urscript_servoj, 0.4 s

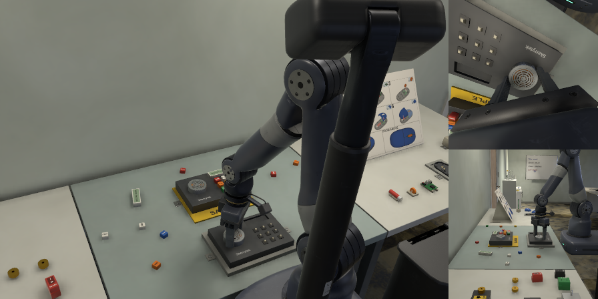R joints -16 22 123 0 36 154, 324 76 50, -1 0 -100, -66 75 1, 59. Torso joints 499. Base. Camera -398 534 869, 73 -42 -54, -47 -88 5
servoj([-0.2762, 0.3753, 2.1463, 0.0056, 0.6269, 2.6863])
rq_move(119)
set_torso([0.499])
set_base([0.000, 0.000, 0.0000])

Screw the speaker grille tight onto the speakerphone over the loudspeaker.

servoj([-0.2755, 0.3784, 2.1436, 0.0037, 0.6259, 2.8654])
rq_move(133)
set_base([0.000, 0.000, 0.0001])
